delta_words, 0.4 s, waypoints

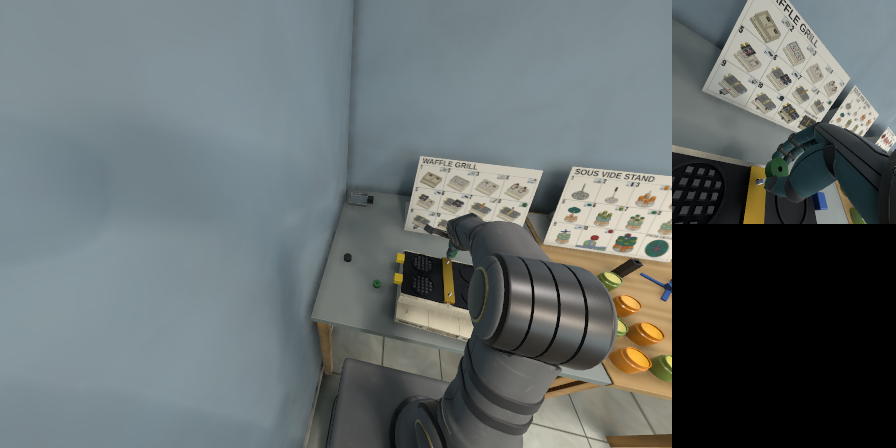R 359 552 426, 0 100 1, 73 0 68, 19, tips 12 22 104, 21 53 106, 6 54 105. Base. Camera 694, 0 71 70, 100 0 0

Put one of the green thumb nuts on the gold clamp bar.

R right 1 down 13 near 6 tipnear 1 close 15t505530488i497484494m499486494 B500500500
